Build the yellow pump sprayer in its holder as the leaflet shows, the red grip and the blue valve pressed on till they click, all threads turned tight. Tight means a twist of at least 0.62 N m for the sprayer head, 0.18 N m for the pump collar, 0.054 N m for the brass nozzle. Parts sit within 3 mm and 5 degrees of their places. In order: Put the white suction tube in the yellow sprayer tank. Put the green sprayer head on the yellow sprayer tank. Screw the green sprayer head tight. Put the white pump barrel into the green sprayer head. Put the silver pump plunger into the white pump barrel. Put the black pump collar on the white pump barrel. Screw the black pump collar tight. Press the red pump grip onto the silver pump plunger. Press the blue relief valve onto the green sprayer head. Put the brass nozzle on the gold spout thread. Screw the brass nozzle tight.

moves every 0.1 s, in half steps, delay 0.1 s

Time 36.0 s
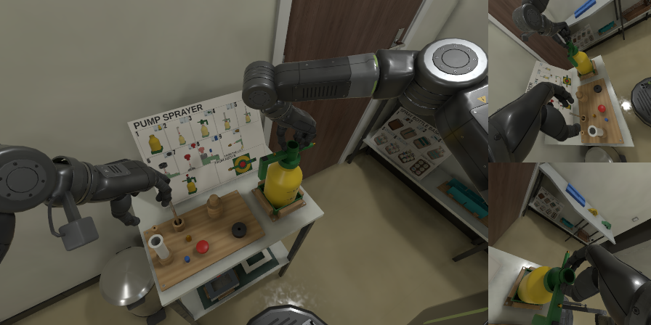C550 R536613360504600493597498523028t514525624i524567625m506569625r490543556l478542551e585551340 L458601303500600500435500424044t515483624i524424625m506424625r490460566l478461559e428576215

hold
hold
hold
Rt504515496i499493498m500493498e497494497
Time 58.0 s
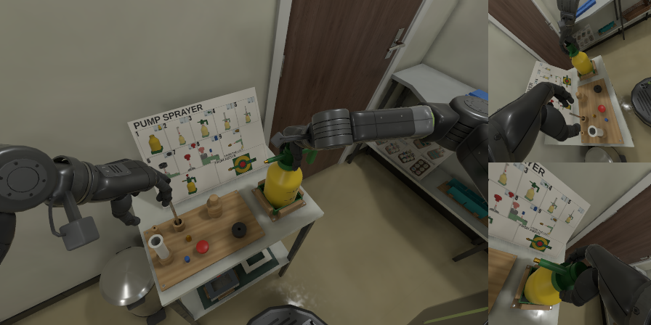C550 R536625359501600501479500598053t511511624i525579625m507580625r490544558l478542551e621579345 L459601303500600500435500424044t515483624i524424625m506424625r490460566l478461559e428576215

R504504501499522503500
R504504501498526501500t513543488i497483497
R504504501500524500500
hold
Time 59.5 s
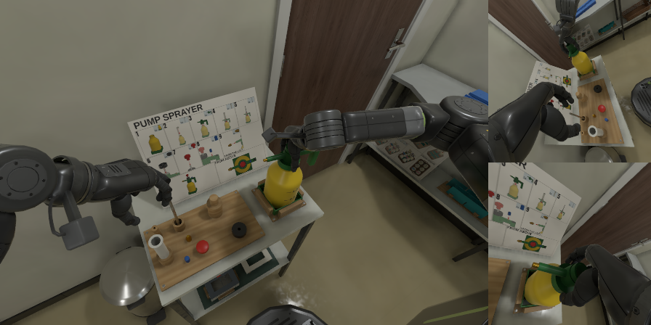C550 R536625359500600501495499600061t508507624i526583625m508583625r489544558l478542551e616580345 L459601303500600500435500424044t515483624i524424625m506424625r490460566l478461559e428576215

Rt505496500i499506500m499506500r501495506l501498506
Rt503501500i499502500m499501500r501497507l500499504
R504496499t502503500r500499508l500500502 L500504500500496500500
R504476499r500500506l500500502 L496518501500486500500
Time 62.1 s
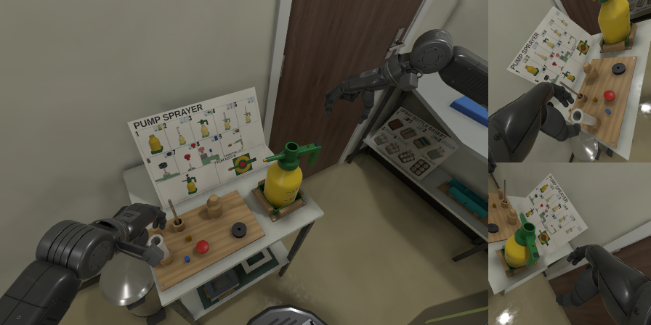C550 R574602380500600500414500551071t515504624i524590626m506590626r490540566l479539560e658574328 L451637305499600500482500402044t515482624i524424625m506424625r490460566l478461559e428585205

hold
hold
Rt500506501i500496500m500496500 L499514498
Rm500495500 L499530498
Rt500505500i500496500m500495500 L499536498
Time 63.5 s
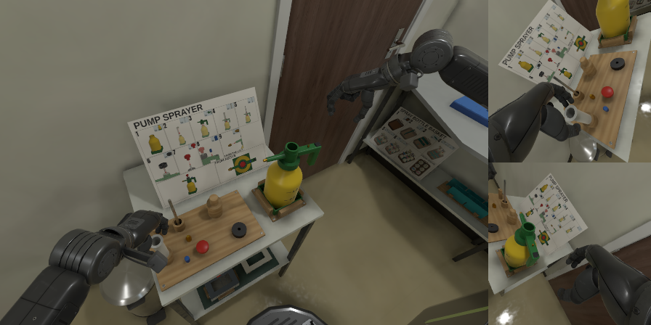C550 R574602380500600500414500551055t515512625i524582626m506582625r490540567l478540560e658574328 L451644304499600500482500402039t515480624i524426625m506426625r490460566l478461559e429587205

Rr500500499 Lt500496500i500505500m500505500
Lt500496500i500505500m500505500
Rl501500500 Lt500496500i500505500m500505500
Lt500496500i500505500m500505500
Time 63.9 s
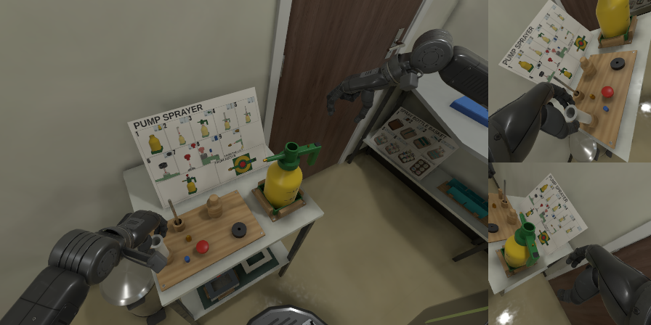C550 R574602380500600500414500551055t515512625i524582626m506582625r490540566l478539560e658574328 L451644304499600500482500402028t515475624i524433625m506433625r490460566l478461559e429587205

Lt500500499i500506500m500505500
Lt500499500i500501500m500501500
Lt500493499i499502499m500501499r500500499
Lt501488498i499503499m500502499r500500497l501499498
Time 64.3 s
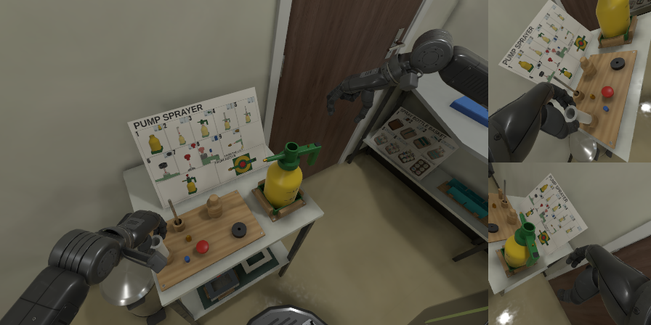C550 R574602380500600500414500551055t515512625i524582626m506582625r490540566l479539560e658574328 L451644304499600500482500402025t515476624i524436626m506436626r490460566l478461559e429587205

Lt501487497i499505498m500504498
L501486497i499506498m500505498r500500497l501499497e497488499
L501464497t501489497i499507498m500506498r500500497
L502434499r500500497l500500498
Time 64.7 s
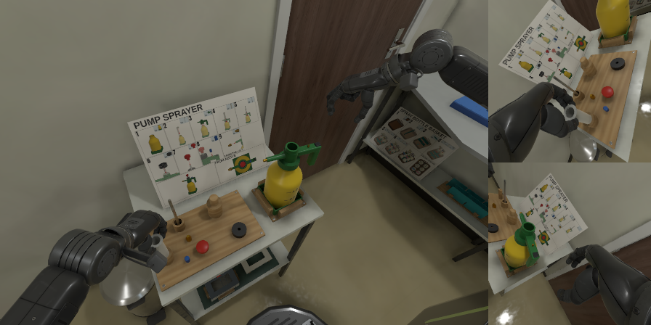C550 R574602380500600500414500551055t515512625i524582626m506582625r490540566l479539560e658574328 L451643304499600500482500402021t515472624i524436625m506436625r490460563l479460557e428585205

L503406501499500498500r500500497l500500498
L514394508
L535396519r500499497l500499498
L557408532
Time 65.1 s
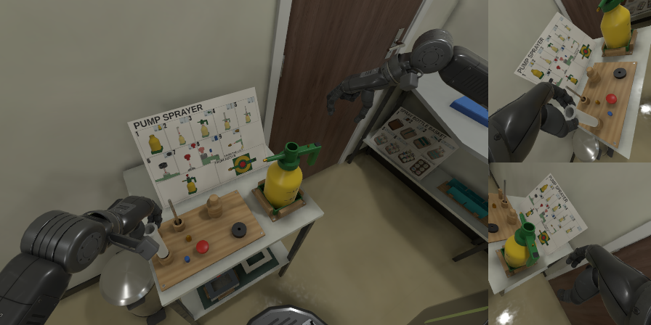C550 R574602380500600500414500551055t515512625i524582626m506582625r490540566l479539560e658574328 L453624306500600500482500402020t515471624i524436625m506436625r490460560l479460554e428581208

L569422543r500499498l500499498
L575430549e506476585
L578430550r500499498l500499498e511466590
L577430548
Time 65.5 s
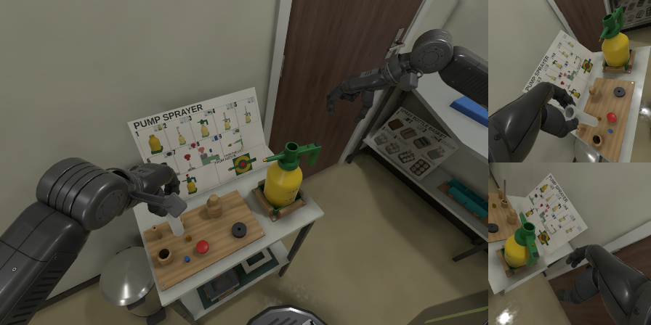C550 R574602380500600500414500551055t515512625i524582626m506582625r490540566l479539560e658574328 L465610314500600500482500402020t515471624i524436625m506436625r490459558l478459552e428578220

L579432546
L579432546r499499499
L579430548
L579430546
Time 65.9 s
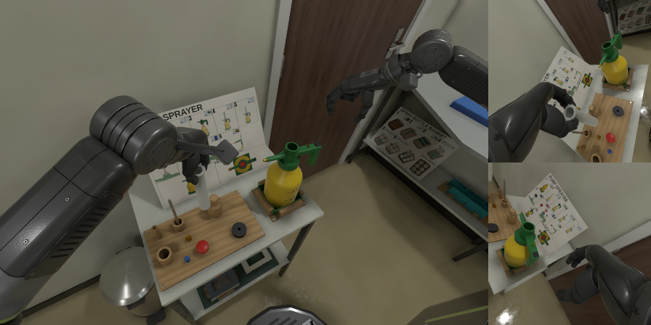C550 R574602380500600500414500551055t515512625i524582626m506582625r490540566l479539560e658574328 L481596324500600500482500402020t515471624i524436625m506436625r490458556l478458551e433570239

L579432546
L579436548503500501500e555448574
L584444550
L584458548504500501500
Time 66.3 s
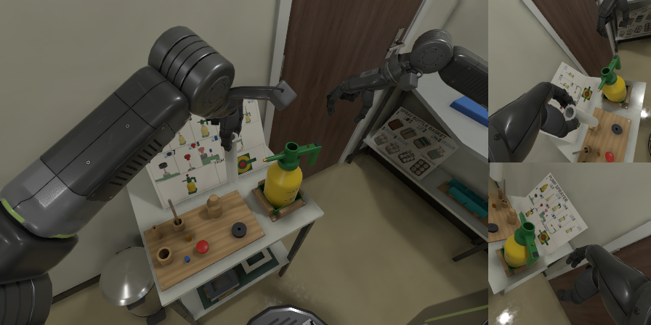C550 R574602380500600500414500551055t515512625i524582626m506582625r490540566l479539560e658574328 L498582335500600500482500402020t515471624i524436625m506436625r490457556l478458551e443561257

L581474547
L579488546504500501500
L580500545504500501500
L580508543505500502500
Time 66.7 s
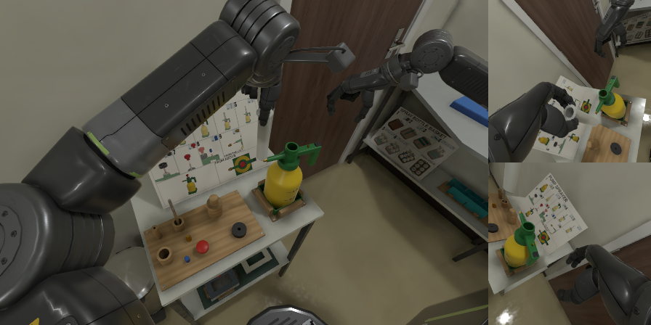C550 R574602380500600500414500551055t515512625i524582626m506582625r490540566l479539560e658574328 L518576347499600502482501402020t515471624i524436625m506436625r490457556l478458551e460554273

L578512544507500502500e567490544
L572510540
L556508531504500501500
L536506517
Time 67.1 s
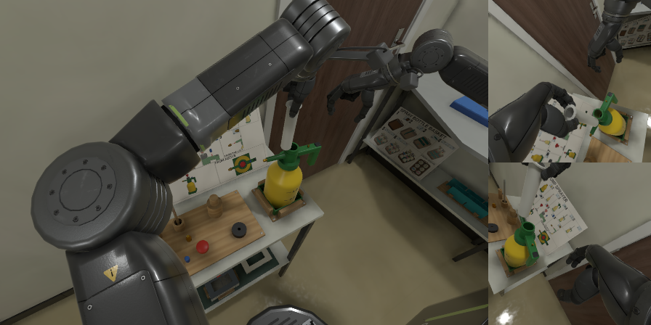C550 R574602380500600500414500551055t515512625i524582626m506582625r490540566l479539560e658574328 L532578356498600504482504402020t515471624i524436625m506436625r490457556l478458551e470553279

L513502506
hold
L497496497502500499500
hold
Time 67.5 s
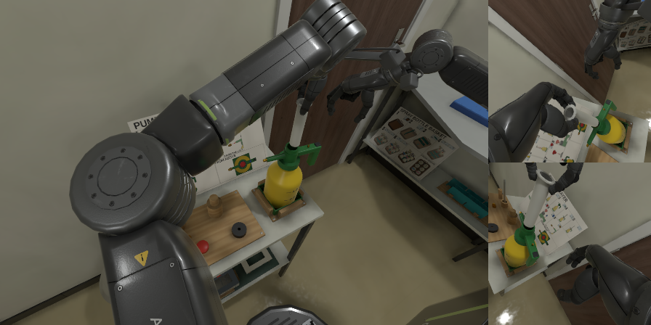C550 R574602380500600500414500551055t515512625i524582626m506582625r490540566l479539560e658574328 L536580359498600505482505402020t515471624i524436625m506436625r490457556l478458551e475553282

L501498496
L501508496503500503500t500490498
L500516494506500504500
R499498496 L500518494
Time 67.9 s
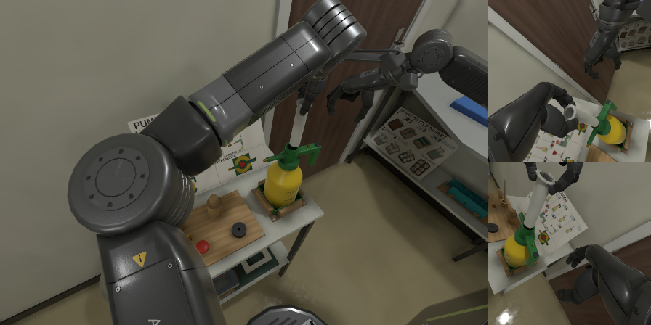C550 R574602380500600500414500551055t515512625i524582626m506582625r490540566l479539560e658574328 L537580359497600506482506402020t515471624i524436625m506436625r490457556l478458551e474554282

L498518494501500502500
L499526496
L499534496
L499550498
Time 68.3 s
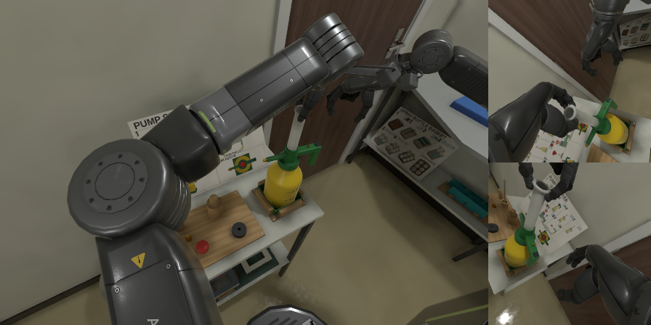C550 R574602380500600500414500551055t515512625i524582626m506582625r490540566l479539560e658574328 L536585358495600508482507402020t515472624i524436625m506436625r490457556l478458551e473556282

L499562498
L501570496e492530501
L499566496
L499558496
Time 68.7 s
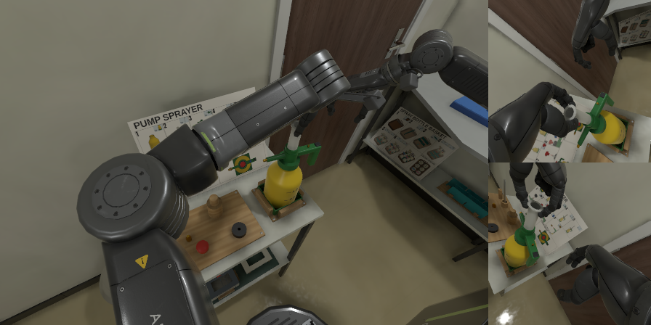C550 R574602380500600500414500551055t515512625i524582626m506582625r490540566l479539560e658574328 L537599358495600508482507402020t515471624i524436625m506436625r490457556l478458551e471563282

L499548496
L499534496
L499526496
hold
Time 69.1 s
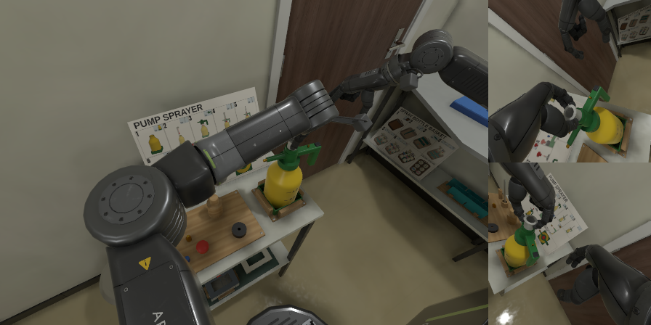C550 R574602380500600500414500551055t515512625i524582626m506582625r490540566l479539560e658574328 L536609358495600508482507402020t515471624i524436625m506436625r490457556l478458551e470569282

L499502498
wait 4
L499498496
hold
hold
hold
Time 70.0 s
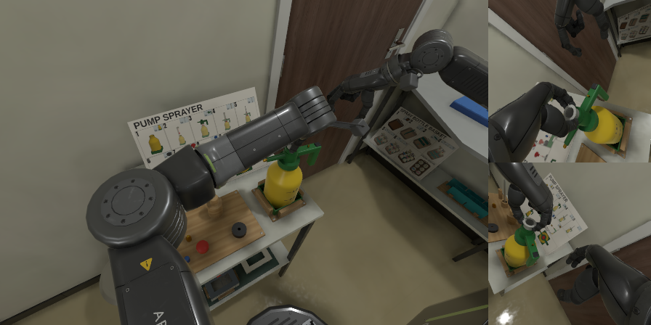C550 R574602380500600500414500551055t515512625i524582626m506582625r490540566l479539560e658574328 L536610358495600508482507402020t515471624i524436625m506436625r490457556l478458551e470569282

L499500496t500495499i500503500m500503499
L499502496t500501500i500501500m500501500
L499504496i500499500m500499500
L499506496t500501500i500498500m500498500
Lt500502500i500497500m500497500
L497506497t500503500i500497500m500496500
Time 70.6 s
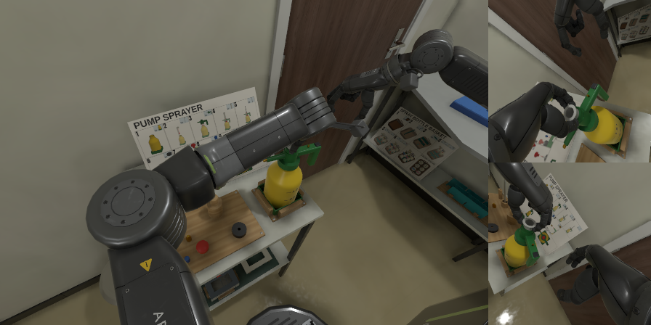C550 R574602380500600500414500551055t515512625i524582626m506582625r490540566l479539560e658574328 L536611358495600508482507402023t515473624i524435625m506435625r490457556l478458551e470569282

Lt500510500i500490500m500489500r500500503l501502502
Lt501511500i499488500m500487501r500501503l500501502
L499488498t501507500i499488500m500486502r500502507l500501504
L499464498t500501500i500497500m500495501r500501504l500501503
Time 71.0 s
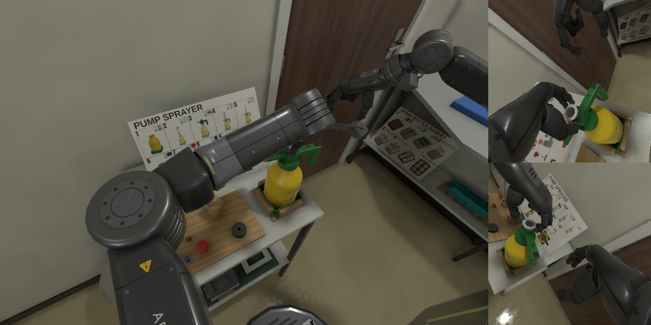C550 R574602380500600500414500551055t515512625i524582626m506582625r490540566l479539560e658574328 L536612358495600508482507402044t515482624i524424625m506424625r490458558l478459553e470570282

L501438496i500502500m500502500l501502504
L501428496r500500502l501502503
L501436496i500502500m500503500l501501504
L499454496r500500502l500500502e506468498
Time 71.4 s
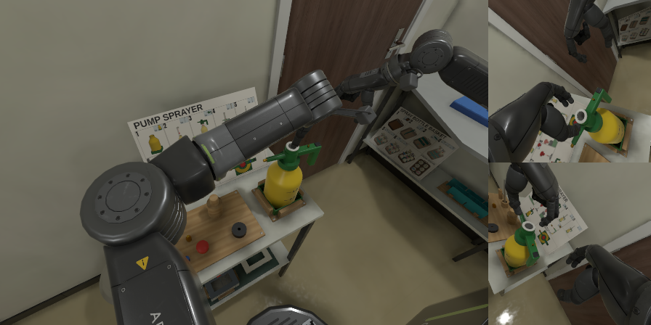C550 R574602380500600500414500551055t515512625i524582626m506582625r490540566l479539560e658574328 L536599358495600508482507402043t515482624i523424625m506424625r490459563l479461557e471563282

L497476499r500500502e504482499
Re500498500 Ll500500501
L499498496
Lr500500501
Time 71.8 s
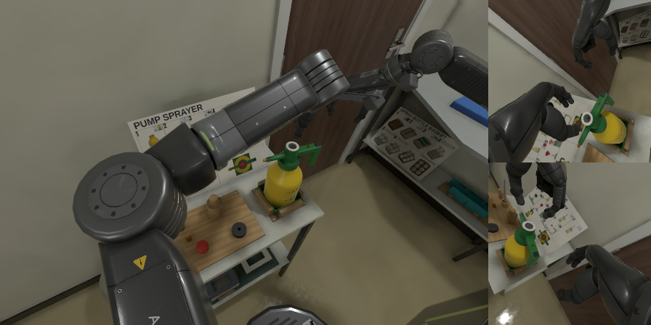C550 R574602380500600500414500551055t515512625i524582626m506582625r490540566l479539560e658573328 L536595358495600508482507402043t515482624i524425625m506425625r490459565l478461559e472560282

hold
hold
hold
Lt500503501i499496501m500504498
Lt500512502i497486502m499517488
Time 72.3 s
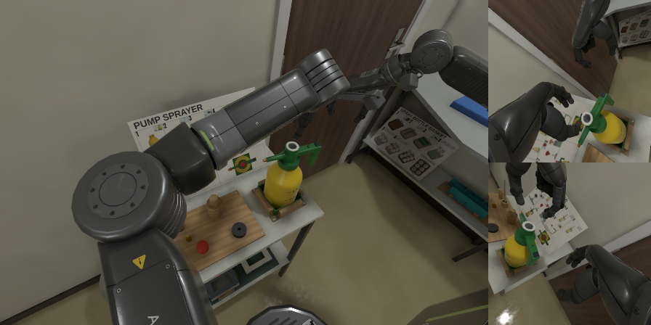C550 R574602380500600500414500551055t515512625i524582626m506582625r490540566l479539560e658574328 L536595358495600508482507402043t515483624i523424626m506426625r490459566l478461560e471561282

Lt500522500i495476500m499530468
Lt500524498i494477497m500524459
Lt500518497i494485496m501512468
Lm501502483
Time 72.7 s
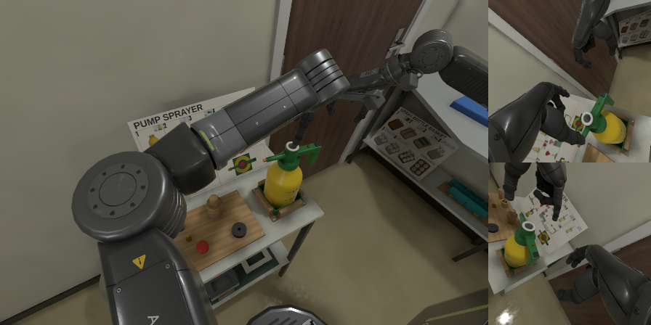C550 R574602380500600500414500551055t515512625i524582626m506582625r490540566l479539560e658574328 L536595358495600508482507402068t515509624i516397624m506456582r490459566l478461560e471561282

Lm500500492
Lm500500496
hold
L496498495t500498501i500510502
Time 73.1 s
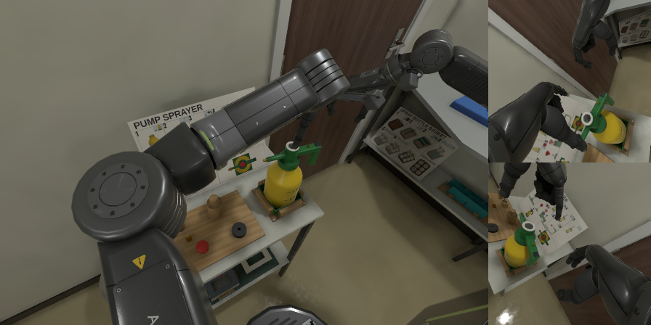C550 R574602380500600500414500551055t515512625i524582626m506582625r490540566l479539560e658574328 L536595358495600508482507402072t515512623i515394623m506456574r490459566l478461560e471561282

L479502490t500492501i500515502
L457506482t500488501i500517501
L428510473499500498500t500487501i500513500
L408512465497500497500i500512500
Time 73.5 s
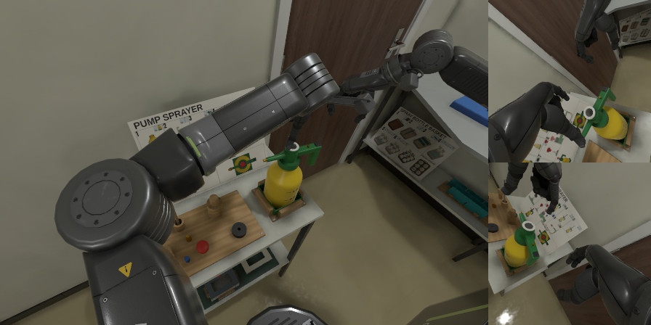C550 R574602380500600500414500551055t515512625i524582626m506582625r490540566l479539560e658574328 L528597355496600508482507402051t515501626i515414625m506456574r490459566l478461560e464563278

L398516461i500513500
L398516461497500499500t500497498i500512500
L400516460497500499500t500492499i500512500e434514437
L401516462495500498500t500489500i500510500
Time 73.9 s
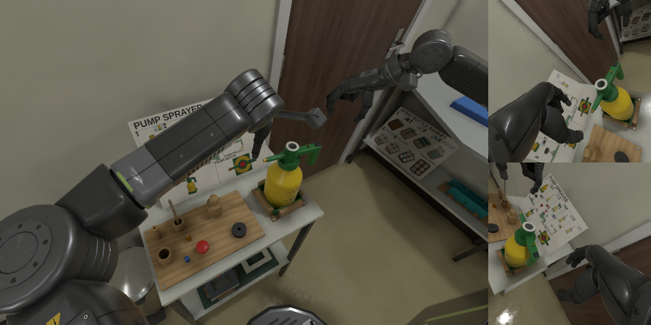C550 R574602380500600500414500551055t515512625i524582626m506582625r490540566l479539560e658574328 L507601348497600506482505402036t515493624i515429625m506457574r490459566l478461560e449567265

L398516461t500488500i500505500
L398516461497500499500t500489500i500504500
L396516461497500499500t500489500i500502500
L398516461495500498500t500489500e463510433
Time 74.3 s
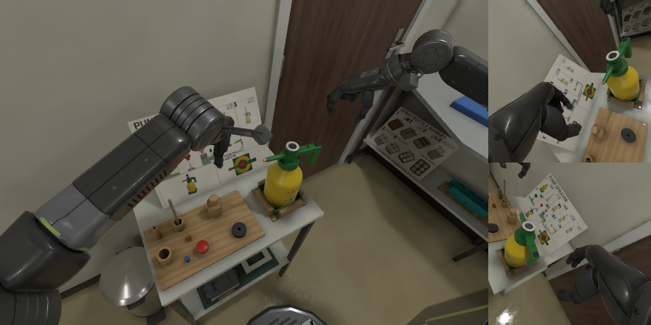C550 R574602380500600500414500551055t515512625i524582626m506582625r490540566l479539560e658574328 L486604340498600504482503402018t515479624i515435625m506457574r490459566l478461560e438571250

L399518462t500498499i500504499l501500499
L399518462497500499500t501495499i501508498m500500498r500500498l501499498
L406528464497500499500t500497500i500499500m500500501r500501500l500499500
L418534468t500497500i500501500m500500501
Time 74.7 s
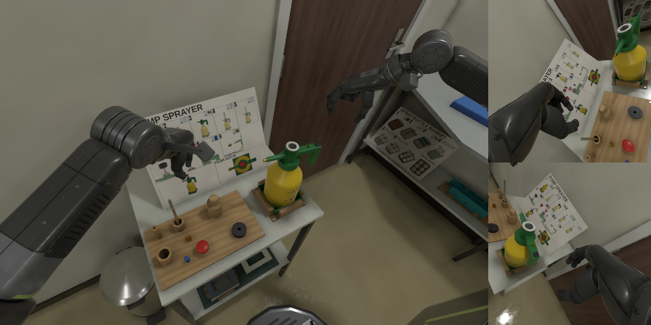C550 R574602380500600500414500551055t515512625i524582626m506582625r490540566l479539560e658574328 L468608333500600502482501402010t515473624i516440624m506457573r490459565l479461559e433573239

L440544475497500499500t500494499i500504499m500500498r500500498l500500499
L460550483t500501500i500498500m500499500r500499500l501500500
L479560490t500501501m500500501r500500501
L492562495i499495501e499518492
